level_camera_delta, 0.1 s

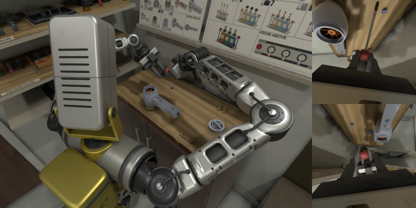R 35 426 694, -39 61 69, -68 31 -66, 52. L -13 492 773, 59 76 -26, 68 -31 66, 26. Base. Camera 683, -6 67 74, 100 9 0

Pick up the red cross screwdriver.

R492509513498499499500 L500500500500500500489 B500500500
